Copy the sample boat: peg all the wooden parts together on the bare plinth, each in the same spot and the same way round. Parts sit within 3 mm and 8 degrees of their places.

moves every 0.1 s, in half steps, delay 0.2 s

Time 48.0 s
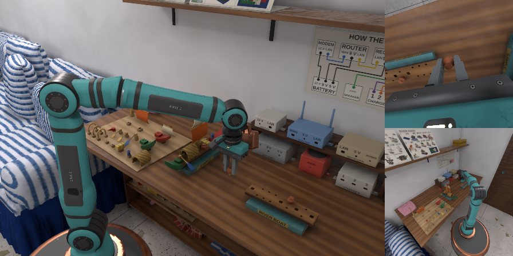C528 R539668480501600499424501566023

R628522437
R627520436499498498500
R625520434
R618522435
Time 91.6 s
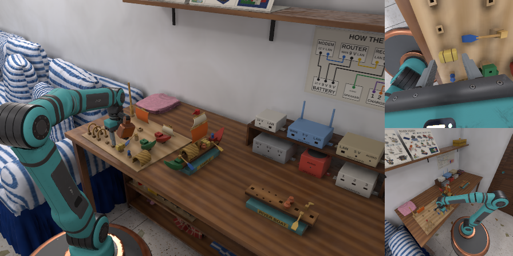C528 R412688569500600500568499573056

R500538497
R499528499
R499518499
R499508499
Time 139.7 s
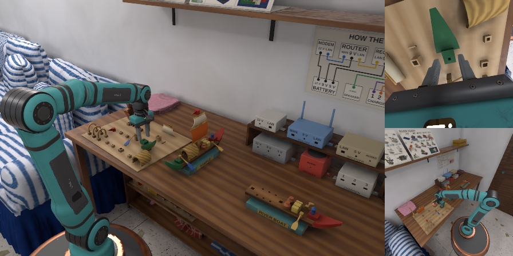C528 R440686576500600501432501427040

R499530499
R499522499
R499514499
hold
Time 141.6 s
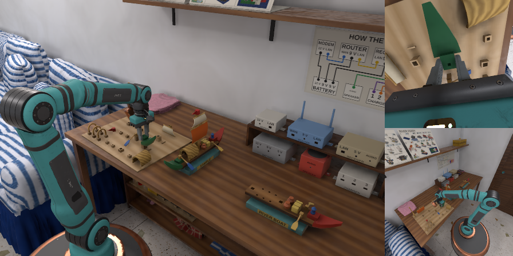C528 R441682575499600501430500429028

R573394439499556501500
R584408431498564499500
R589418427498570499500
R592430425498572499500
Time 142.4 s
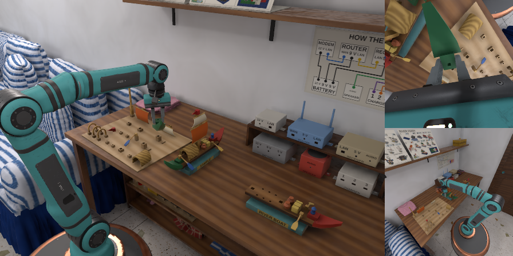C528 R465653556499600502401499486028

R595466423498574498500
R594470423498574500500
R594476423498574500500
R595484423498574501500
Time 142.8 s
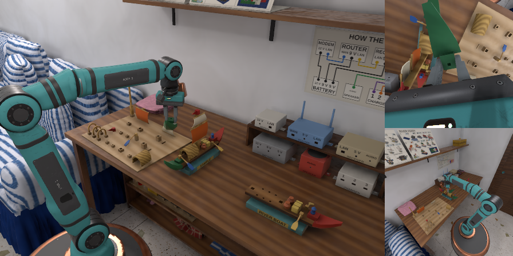C528 R480647544500600502403499526028

R595490423497572499500
R596496422497572499500
R596502424499572498500
R596508424499574498500
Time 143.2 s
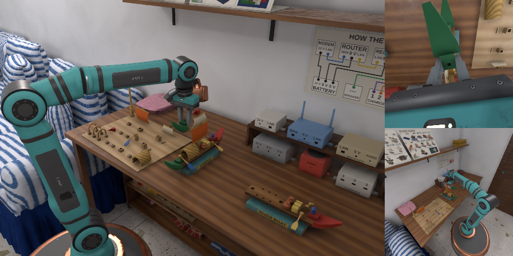C528 R495644532499600502421498562028

R595514422499574499500
R595520421497574500500
R596524423497572501500
R594528423498572499500
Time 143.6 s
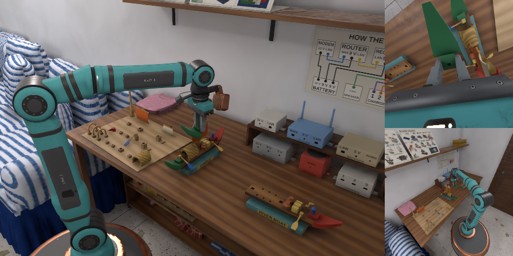C528 R511645520500600502452499588028

R595532424498572499500
R593534425500574500500
R594540425500574500500
R596544424498574500500
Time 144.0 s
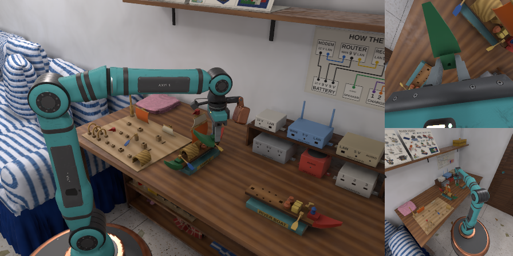C528 R526650508500600501490499600028

R594548424498572500500
R593558426498572500500
R590566428500570500500
R579580436500562500500
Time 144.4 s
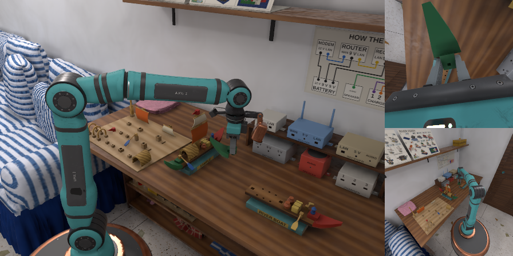C528 R541657496500600501531499595028

R562588449499550498500
R540584466499534498500
R521572481
R508550491
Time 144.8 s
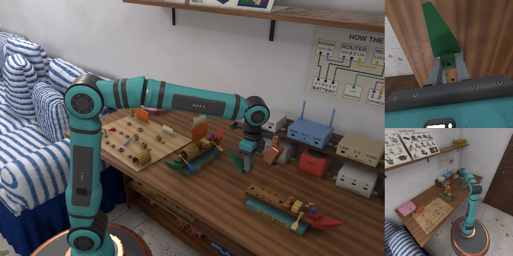C528 R554670486500600501560499580028

R500532497
R500518500500502500500
hold
hold
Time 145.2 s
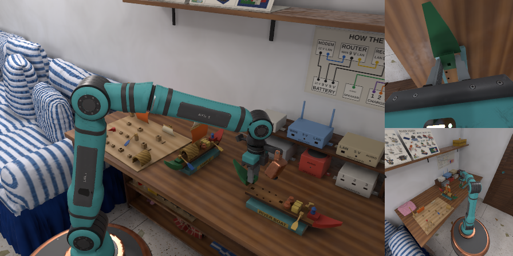C528 R556678484501600501564499576028

R497496500
hold
hold
hold
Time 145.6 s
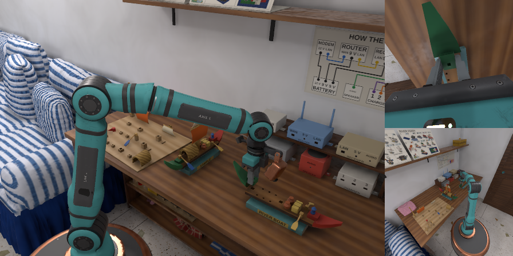C528 R556679484500600501565499576028

hold
R496496501
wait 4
R498506501
R500514500
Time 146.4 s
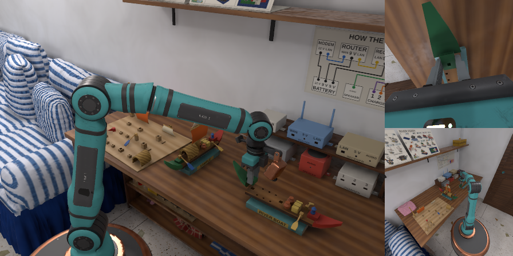C528 R556679484500600501565499576028

R502520499
R502518499
R499516498
R497512500
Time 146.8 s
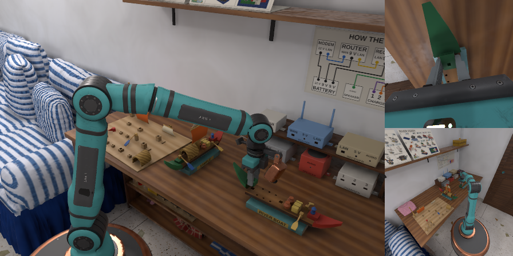C528 R556682484500600501565499576028

R497510500
R497508500
R497506500
hold
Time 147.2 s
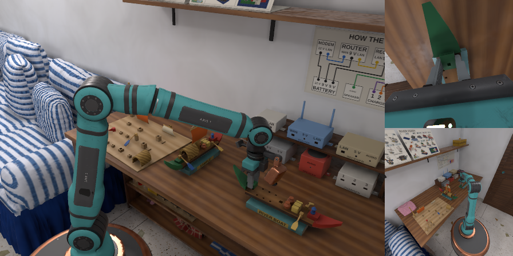C528 R556684484500600501565499576028

hold
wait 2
R497500500
R497504500
R499508498
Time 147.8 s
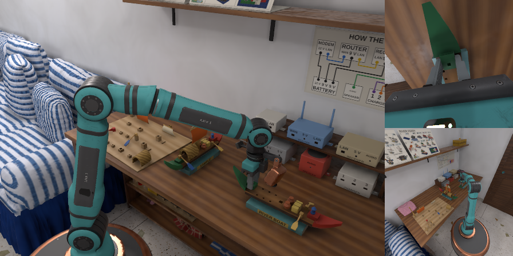C528 R556685484500600501565499576028

R500508500
R498506501
hold
hold
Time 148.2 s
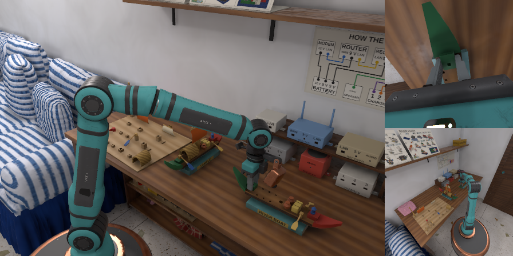C528 R556687484500600501565499576028

R497500500500500500510
R497500500500500500508
hold
hold
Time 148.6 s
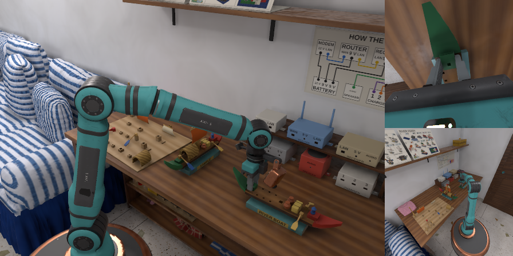C528 R556687484500600501565499576037

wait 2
R499480498
R497460500
R488434508500496500500
R476416518500492500500
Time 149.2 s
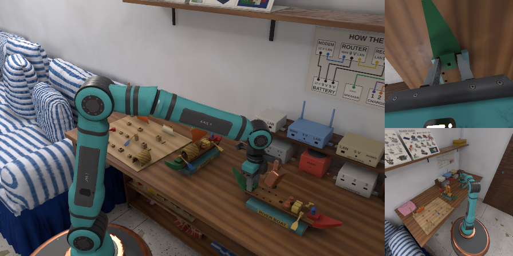C528 R556686484500600501565499576036

R452408536500484500500
R428410551500478500500
R406420564500472500500
R391432571500468500488
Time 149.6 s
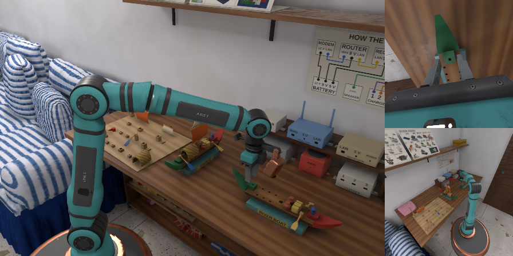C528 R552674488500600501561499579036

R383442570500466500500
R378450568500464500500
R376452566502464499500
R373454564502464499500
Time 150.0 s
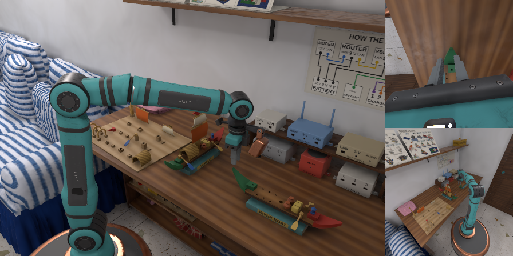C528 R535663499500600500546500589024

R373454565500466500500
R373456566500466500500
R372458568500464500500
R374460571502464499500
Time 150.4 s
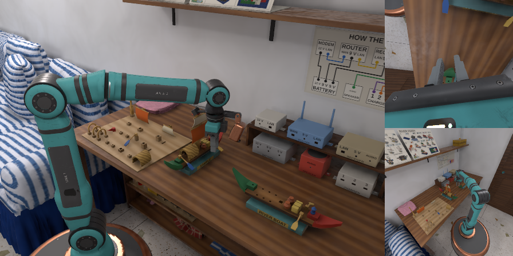C528 R516656509501600500528500596024

R377464573502464500500
R379470578500464500500
R383476585500464500500
R383482591500462500500
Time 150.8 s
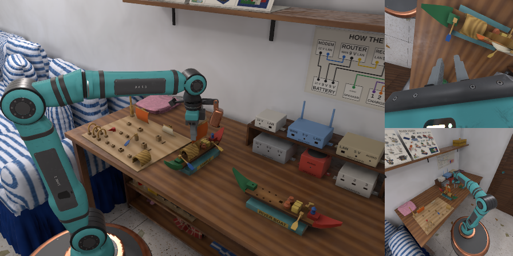C528 R496650521502600500508500600024

R389488597502462500500
R394494601502462500500
R397502605502464500500
R401508608502464502500
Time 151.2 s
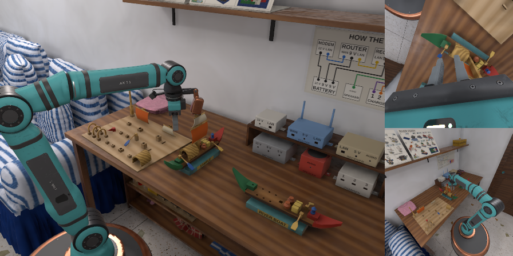C528 R478647535502600500487500599024

R406514613502464502500
R409518615502462500500
R409522616502464501500
R410528616502464501500
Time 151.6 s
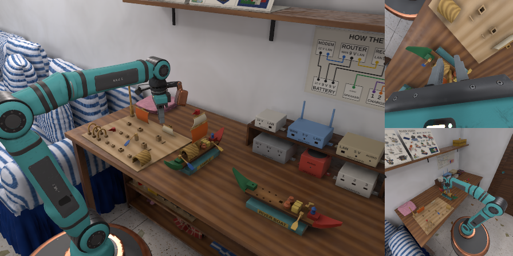C528 R462649553502600500467500594024

R412534614502464501500
R412542613502464501500
R410550608502466501500
R411560602502468501500
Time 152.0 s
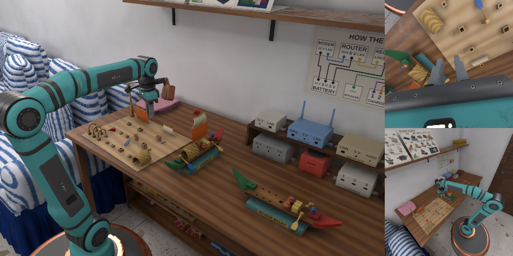C528 R448653571503600501449500586024

R415574592502470501500
R421588581503472500500
R436600561502478501500
R453604544501484501500
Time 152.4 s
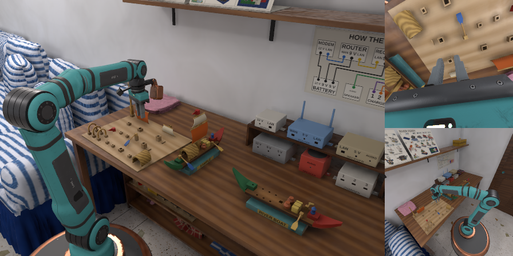C528 R435663587502600501434501575024

R472594526
R486576514
R493554504503498500500
R497536500
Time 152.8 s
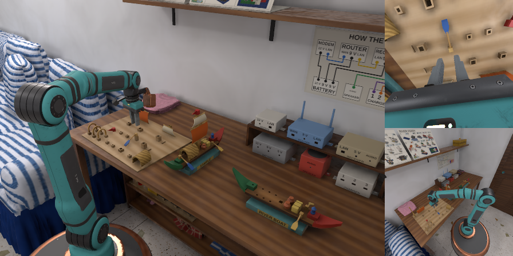C528 R427679594502600502428500569024

R499520499
R499508499500500500500
hold
hold
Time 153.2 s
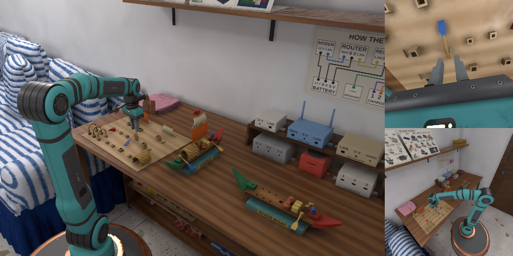C528 R427685594502600503427500569024

R501498499
hold
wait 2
R500498497
R501498496
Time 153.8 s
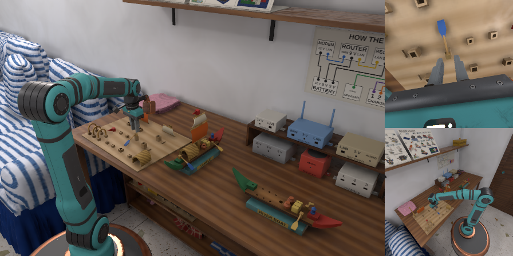C528 R427686595502600502427500569024

hold
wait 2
R499514499500498500500
R500528500
R500534500
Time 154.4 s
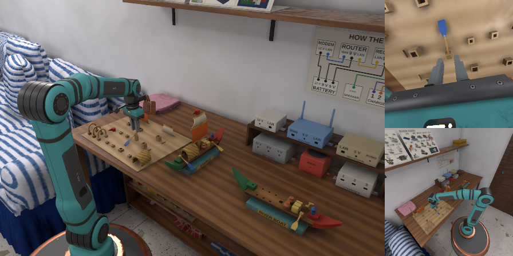C528 R427686594502600502427500569024

R501530499
R500520497
R500512497
R499506499
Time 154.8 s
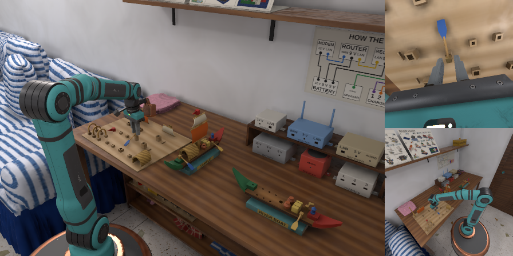C528 R427691594502600502427500568024

hold
hold
R500498497500498500476
hold
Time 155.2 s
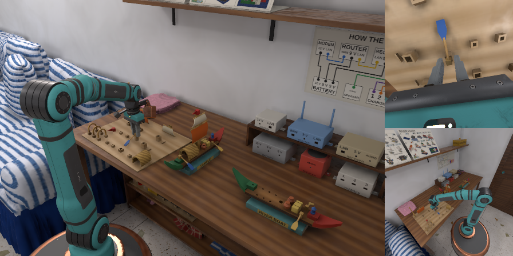C528 R427692595502600502427500568024

hold
hold
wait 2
R499482499
R500464497
